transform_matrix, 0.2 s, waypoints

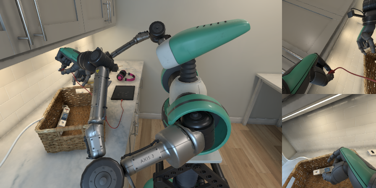R 575 -140 1146, 10 79 -60, 99 -9 5, 21, tips 15 22 125, 15 72 126, 6 44 75, -10 41 66, -21 39 60. L 535 39 1287, 77 -7 -63, -46 63 -63, 0, tips 15 -37 124, 16 -53 126, 7 -45 63, -10 -43 56, -22 -42 51. Base. Camera 182 604 1494, 7 -88 -47, -100 -8 1
right matrix: 0.014 0.995 0.102 0.575 0.600 -0.090 0.795 -0.140 0.800 0.050 -0.598 1.146; gripper: 0.021; thumb: 0.015 0.022 0.125; index: 0.015 0.072 0.126; middle: 0.006 0.044 0.075; ring: -0.010 0.041 0.066; little: -0.021 0.039 0.060
left matrix: -0.438 -0.460 0.772 0.535 -0.775 0.628 -0.066 0.039 -0.455 -0.628 -0.632 1.287; gripper: 0.000; thumb: 0.015 -0.037 0.124; index: 0.016 -0.053 0.126; middle: 0.007 -0.045 0.063; ring: -0.010 -0.043 0.056; little: -0.022 -0.042 0.051
base: 0.000 0.000 0.000

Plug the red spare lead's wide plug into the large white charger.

right matrix: 0.090 0.995 0.053 0.584 0.487 -0.090 0.869 -0.126 0.869 -0.052 -0.492 1.141; thumb: 0.015 0.021 0.125; little: -0.020 0.039 0.060
left matrix: -0.347 -0.477 0.808 0.552 -0.860 0.506 -0.070 0.033 -0.375 -0.719 -0.585 1.268; thumb: 0.019 -0.059 0.115; index: 0.021 -0.030 0.115; ring: -0.010 -0.042 0.056; little: -0.021 -0.042 0.051
